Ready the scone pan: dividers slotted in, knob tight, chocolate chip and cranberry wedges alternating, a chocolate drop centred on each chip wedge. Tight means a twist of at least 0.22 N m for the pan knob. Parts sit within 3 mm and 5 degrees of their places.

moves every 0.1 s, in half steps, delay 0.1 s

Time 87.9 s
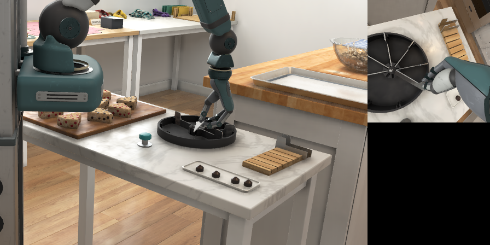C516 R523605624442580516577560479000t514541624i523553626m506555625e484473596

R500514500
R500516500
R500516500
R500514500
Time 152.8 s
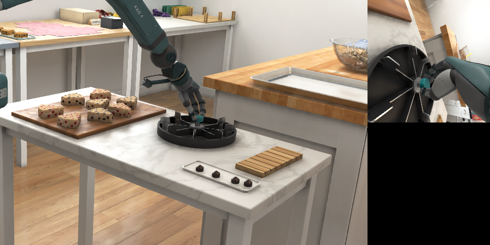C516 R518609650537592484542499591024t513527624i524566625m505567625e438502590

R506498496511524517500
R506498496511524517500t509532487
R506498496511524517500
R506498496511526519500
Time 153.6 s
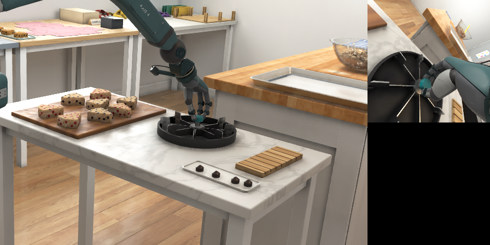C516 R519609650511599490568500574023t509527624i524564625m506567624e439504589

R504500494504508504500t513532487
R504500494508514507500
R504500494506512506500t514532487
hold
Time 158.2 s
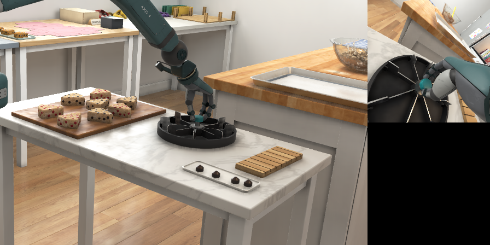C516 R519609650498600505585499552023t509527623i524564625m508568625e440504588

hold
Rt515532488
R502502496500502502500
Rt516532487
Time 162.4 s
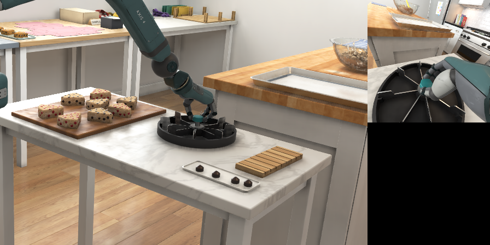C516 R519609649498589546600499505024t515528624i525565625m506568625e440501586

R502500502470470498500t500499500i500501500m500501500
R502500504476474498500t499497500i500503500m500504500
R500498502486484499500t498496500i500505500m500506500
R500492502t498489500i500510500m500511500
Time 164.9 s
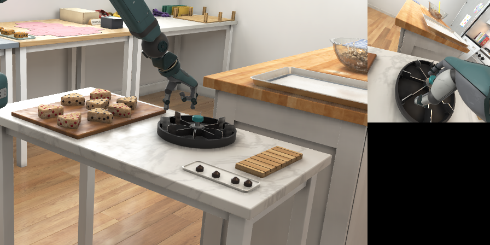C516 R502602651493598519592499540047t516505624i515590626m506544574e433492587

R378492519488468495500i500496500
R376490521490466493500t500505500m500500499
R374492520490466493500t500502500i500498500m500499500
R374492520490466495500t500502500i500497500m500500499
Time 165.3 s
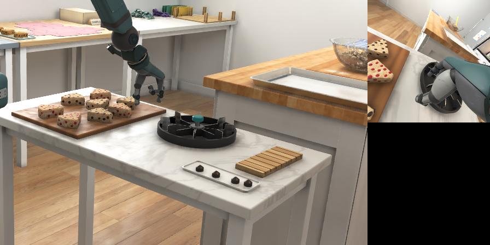C516 R478600654494599511580498560040t516509624i515585626m506544574e422482588

R376492521490464495500t499500500i500499500m500500501
R382496519490464493500
R392504518492468495500
R415520516494476496500
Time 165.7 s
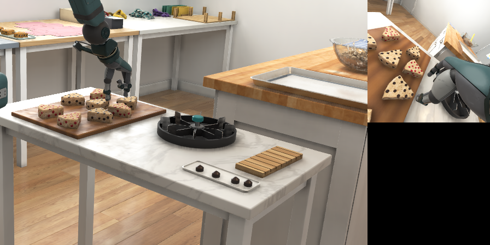C516 R454599657498600503563499578039t515510624i515584626m506544575e412475589

R439536511496482498500
R465532505
R486516503500496500500
R496502502
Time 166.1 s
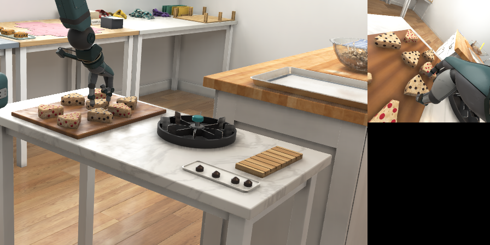C516 R443605659499600500554500584039t515510624i515584626m506544575e408476593

hold
R500500502
R500516502
R502538500
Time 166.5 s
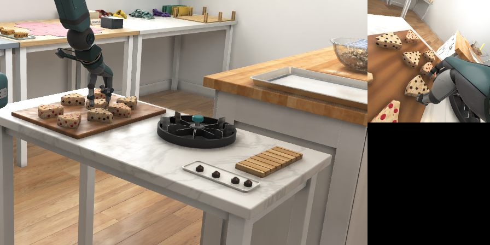C516 R443605659499600501553500585039t515510624i515584626m506544575e408477594

R502550500
R502548500
R500532500
R500512500500500500500
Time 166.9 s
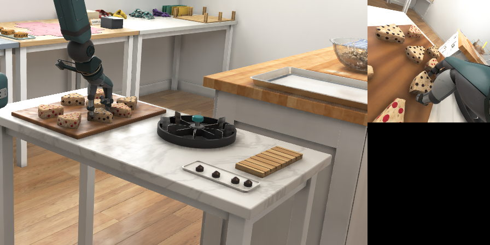C516 R443614659499600501553500585039t515510624i515584626m506544575e411482598

hold
hold
Rt500503500i499497500
Rt500511500i499489500
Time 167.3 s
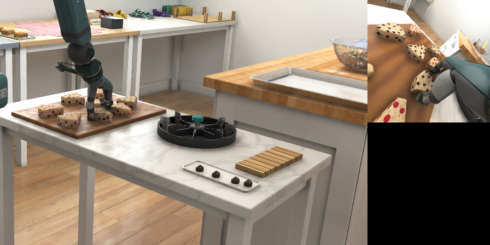C516 R443615659499600500553500585039t515510624i515584626m506544575e411484599

Ri500488500
Rt500510500i500488500
Rt500508500i500493500
Rt500503500i500494500
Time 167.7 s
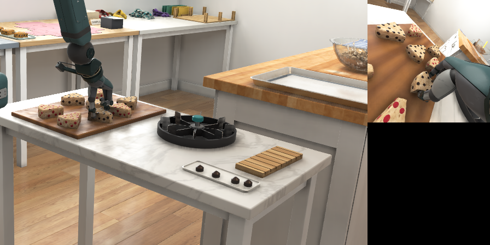C516 R443615659499600500553500585025t515518625i515574626m506544575e411484599

Rt501504499
Rt501503499i501494499m500500499
R500500500500502500500t501506499i501492498m500500497
R502500498505514508500
R504500496511528517500m500500497
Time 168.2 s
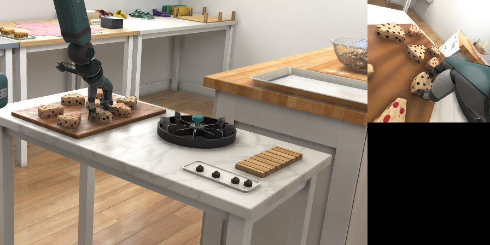C516 R443615659499600501554500584022t515520624i515571626m506544574e411484599

R504500496516538521500m500500497
R502500496520540522500m500500497
R502500494523540520500
R503500492525538518500
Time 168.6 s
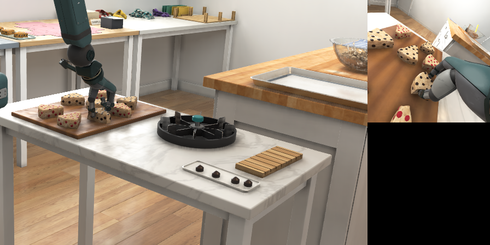C516 R443615659487598513572500569021t515521624i515570625m506544570e412484599

R502494494517526513500m500500499
R502482498508512507500
R508460501
R518440501500504500500
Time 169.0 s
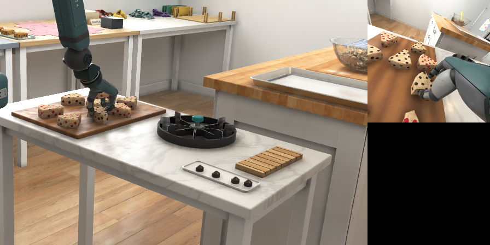C516 R444614658482594527584500554021t515521624i515570625m506544568e413483598

R540440503500506500500
R562452507500510500500
R585472511500514500500
R603484514502516500500
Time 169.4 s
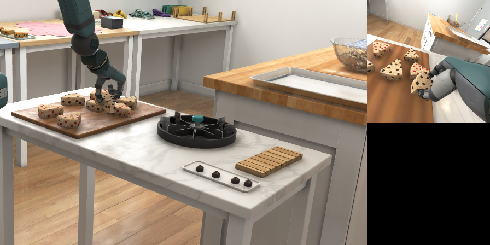C516 R451603659483594528586500551020t515521624i515569625m506544568e412477592

R613490513502516500500
R618492511500516500500
R618492509502516500500
R618492509502514498500
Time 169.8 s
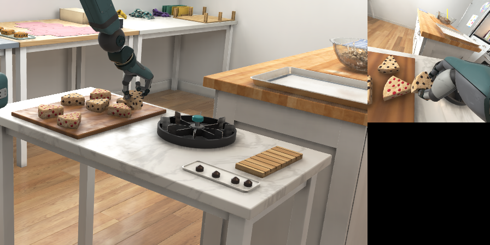C516 R473600662486594531591501541020t515521624i515569625m506544568e420482591

R616492511502514498500
R616490511502514500500
R610496508502512500500
R600502508502510498500
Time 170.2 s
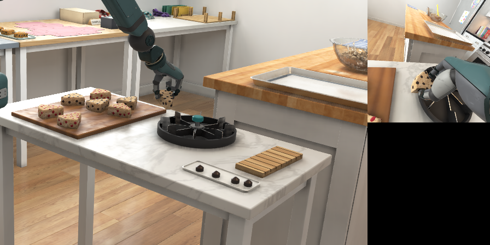C516 R497598665489594533595501531020t515521624i515569625m506544568e429491591

R576518506502508498500
R554530504
R528526500500502500500
R512512499
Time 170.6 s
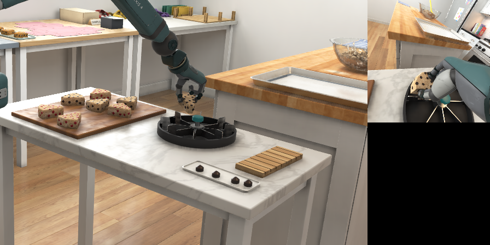C516 R513602667491594534597500526020t515521624i515569625m506544568e436502592

hold
hold
hold
R500516500
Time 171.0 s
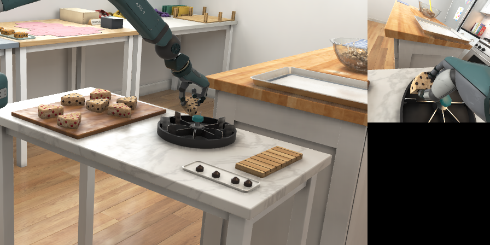C516 R514603667491594534597500525020t515521624i515569625m506544568e437504593

R500534500
R500544500
R500540498
R500530496500500498500
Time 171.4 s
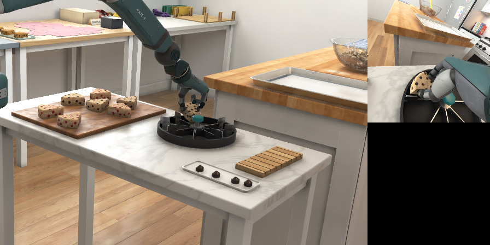C516 R515609667491594534597501525020t515521624i515569625m506544568e438508593

R500524494
R500516496
hold
hold
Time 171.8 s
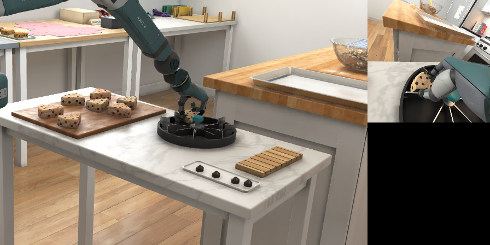C516 R515614666491594534597500525019t516522624i515569625m506544568e439511594

hold
hold
Rt499500500i500499500m500500502
Rt499497500i500504500m500500505
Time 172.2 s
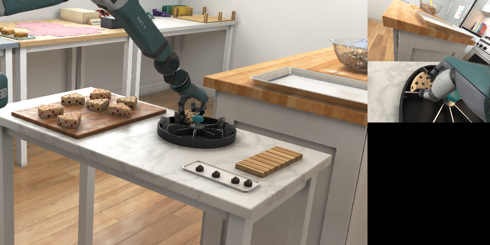C516 R515614666491594534597500525019t516522624i515569625m506544568e439511594

Rt499496500i500506500m500500505
R498500500t499496500i500505500m500499503
Rt499495500m500500502
hold
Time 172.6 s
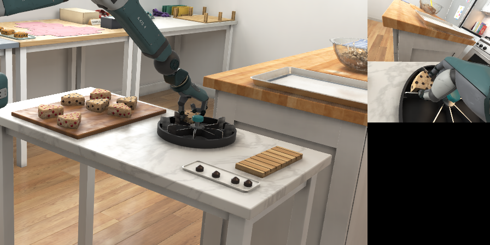C516 R515614666491594534597500525024t515521624i515577625m506543573e439511594

Rt500495500i501500500
hold
Ri500499500
R500496500
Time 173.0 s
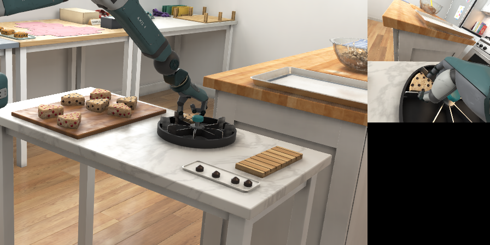C516 R515614666491594534597500525028t514517624i515577625m506543574e439511594

R500488500
R500472498
R500452496t502499501
R502444496
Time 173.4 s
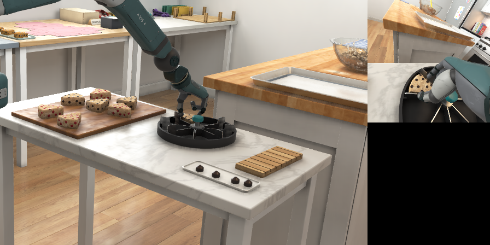C516 R515611666491594534597500525029t514516624i515576625m506543574e439509594

R500466496t500501500
Rt500502500
hold
hold
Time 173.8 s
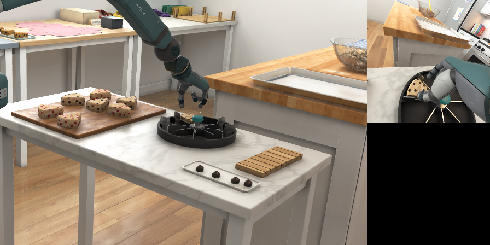C516 R515605665491594534597500525028t516517625i515576625m506543574e437504592

R459490515496490500500t499491500i500510500
R416484528494480498500t499479500i500522500
R387482535492474495500
R379488537492472497500t500486499
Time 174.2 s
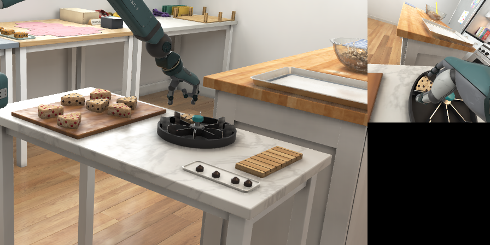C516 R504603669490595530594499534047t515505625i515591626m506543574e434500593

R377492541492472497500
R375492541492470497500
R375490541490468495500
R374490543492468495500
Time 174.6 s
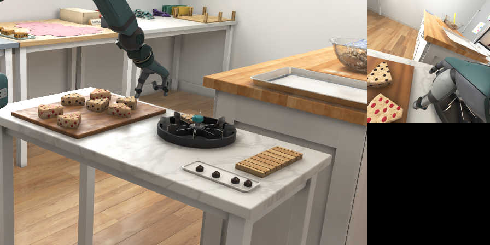C516 R479601676488597522585499552060t515496624i515598625m506543574e423491597

R372492542492468495500
R373494540492468495500
R383498537492470495500
R395506534494472496500
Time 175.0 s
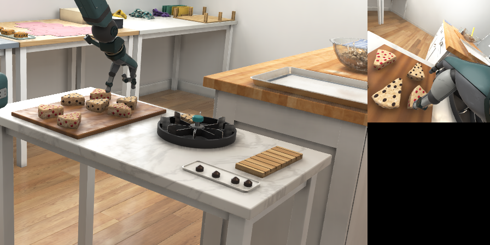C516 R454599683487598514571499570060t515496624i515598625m506543574e412486600

R418524528496480498500
R442538520498486498500
R469530512498492500500
R488512505
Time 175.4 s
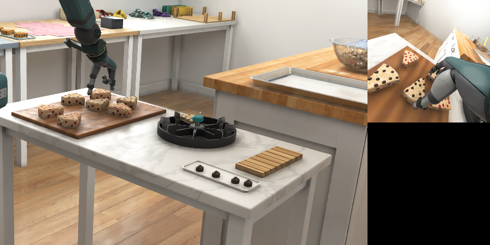C516 R439605688488599510561500580060t515496624i515598625m506543574e406487604

hold
hold
R500520500
R502542500
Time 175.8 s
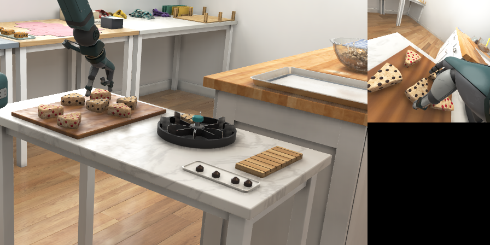C516 R439606688487599509560500580060t515496624i515598625m506543574e406489606

R502552500
R502546500
R502528500
hold
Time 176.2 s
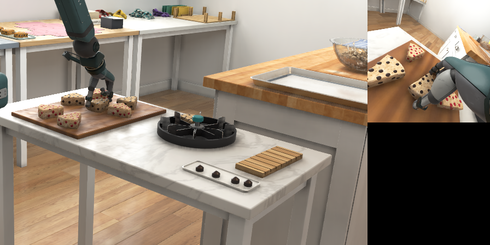C516 R439615688487599509560500580060t515496624i515598625m506543574e408494609

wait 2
Rt500513500i500488500
hold
Rt500512500i500489500
Rt500503500i500498500
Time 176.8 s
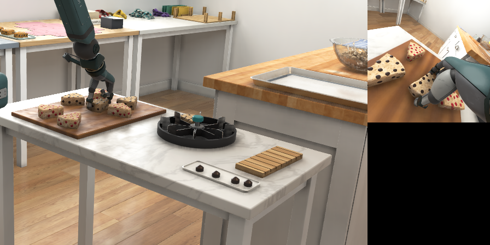C516 R439615688488599509560500580047t515504624i515589626m506543574e408495609

Rt500505500i500496500m500500497
hold
R500500498504506504500m500500497
R500500498507514509500i500496500m500500497
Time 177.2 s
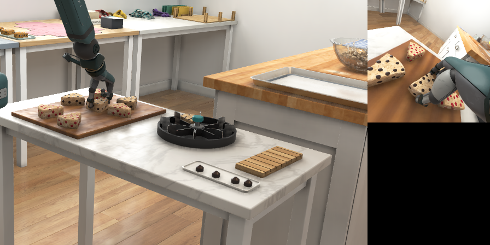C516 R439615688487599509561500580042t515508624i515587625m506544572e408495609

R502500498511520513500t500504500
R502500498513522513500i501496500m500500498
R502494496511518511500t501504500i501496500
R500486498506510506500t501504500
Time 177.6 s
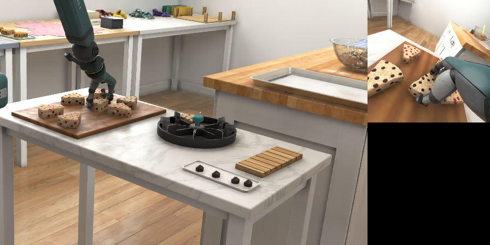C516 R439615688481596519571500570041t515509624i515586625m506544569e408495609

R504466496t501505500i500496500
R511446491500502500500i500496500
R528436480500506500500i500496500
R547448467500510500500
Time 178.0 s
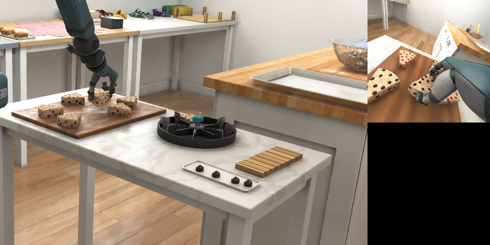C516 R441607687481596521574500568039t515510624i515585625m506544569e408490606

R566466453500514500500t500503500i500497500
R583480442500518500500t500502500i500498500m500500501
R593488433500522500500
R598492431500522500500t500501500m500500502
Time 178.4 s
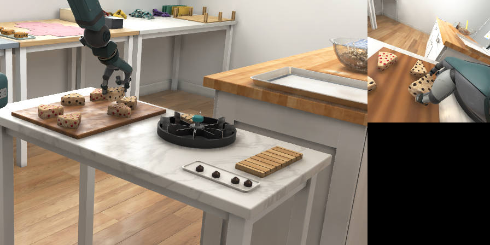C516 R455601677483596524581500559039t515510624i515585625m506543569e411484599

R598492431498522500500i500499500m500500502
R598492429498522500500m500500502
R600492429500522500500i500498500
R600492429500522500500t500504500i500496500
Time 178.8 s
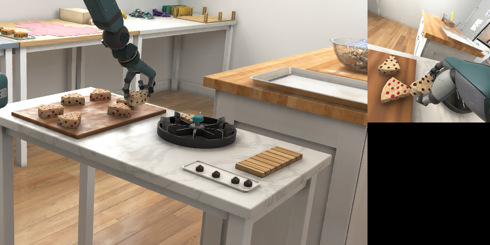C516 R474599663487596526589500546041t515509624i515586625m506543571e419482592

R598494431500520500500t500505500i500495500m500500499
R593496433500520500500m500500498
R585502438500518500500
R572512447500514500500i500497500m500500498
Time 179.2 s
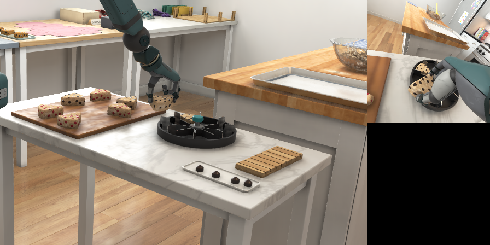C516 R494598650490596528595500532039t515510624i515584625m506544570e426483586

R549516464500510498500t500502500i500498500
R523510482m500500501
Ri500499500
Rt501501500m500500502
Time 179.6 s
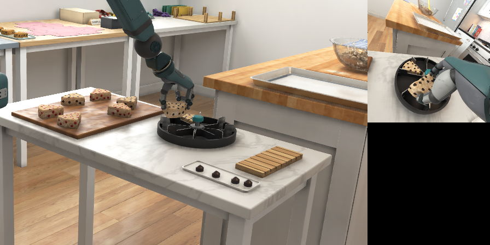C516 R502601644492596528596500526039t514510624i515584625m506543570e431486583

R500500498m500500502
hold
Rt500504500i500496500
R500514500t500505500i500495500m500500499
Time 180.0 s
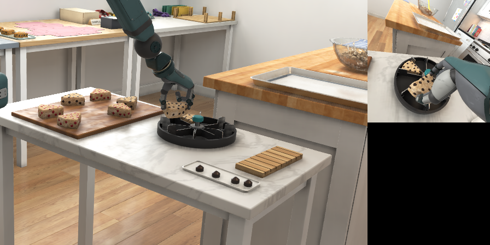C516 R502601644493596528596500526040t515509624i515585625m506543572e431486583

R500534500m500500498
R500548500m500500497
R500546500t501503500i501498500
R500540498t501502500m500500499
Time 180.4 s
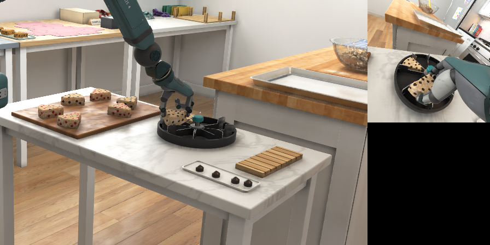C516 R502608644493596528596500526038t515510625i515584625m506543570e433490585

R500532498m500500501
R500520500t500501500i500499500m500500502
hold
Rm500500502
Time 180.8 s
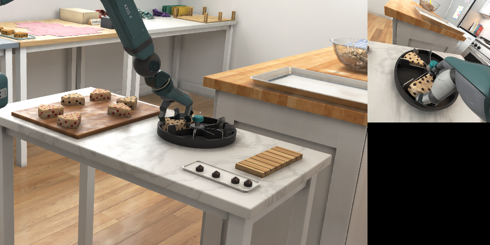C516 R502614644493596528596500526039t515510625i515585625m506543570e436495586

Rt500504500i500496500
Rt500505500i500495500m500500499
R500500500t500504500i500496500m500500499
Rt500499500i500501500m500500501
Rt500494500i500505500m500500503
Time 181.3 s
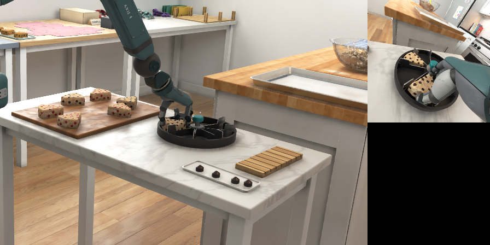C516 R502614644493596528596500526038t515510625i515584625m506543571e436495586

Rt500493500i500506500m500500503
Rt500495500i500504500m500500502
Rt500497500i500503500
Rt500499500
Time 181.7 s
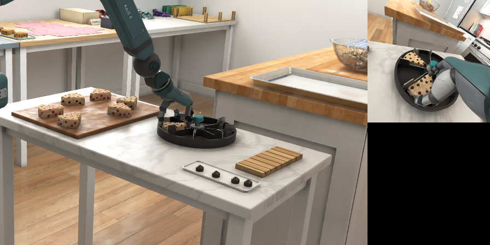C516 R502614644493596528596500526048t515504625i515590625m506543574e436495586

Ri501500500
Rt500501500i500499500
hold
R500494500
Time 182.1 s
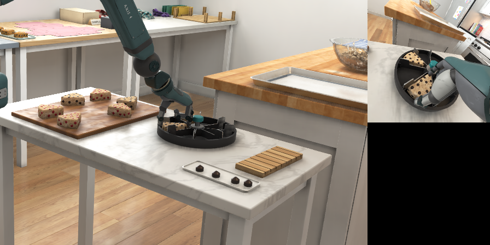C516 R502614644493596528596500526050t515502625i515591625m506543574e436495586

R498486500
R498468498i500499500
R496450498
R498454498
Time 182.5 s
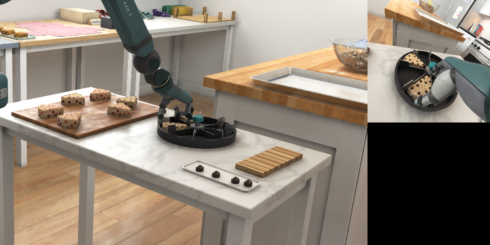C516 R502611644493596528596500526049t515503625i515591625m506543574e435493585

R498478500
hold
hold
hold
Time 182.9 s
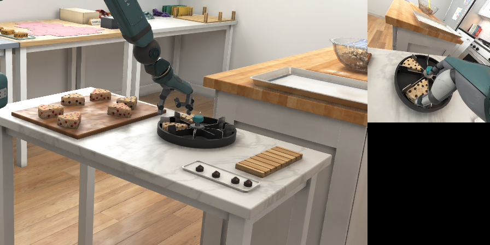C516 R502605644493596528596500526049t515503625i515590625m506543574e433489584

R458490505494488498500t500493500i500508500
R413484509488474495500
R383482511487464491500i500506500
R377486511485462491500
